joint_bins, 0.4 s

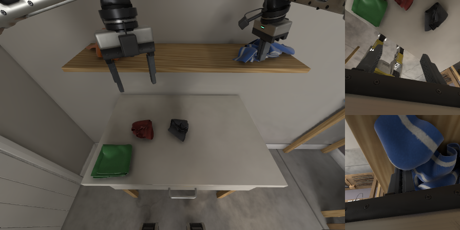R joints 110 25 -118 40 -79 94 -87, 604 -347 1136, 3 -26 -96, 99 13 0, 3. L joints 104 31 -83 97 112 -102 94, 402 95 1154, -12 -6 -99, 41 -91 0, 77. Torso joints 475. Base. Head 0 49. Camera 117 0 1345, 66 0 -75, 0 -100 0

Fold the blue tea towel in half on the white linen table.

131 131 128 134 128 128 130 0 128 128 128 128 128 128 128 179 128 128 128 128 128 128
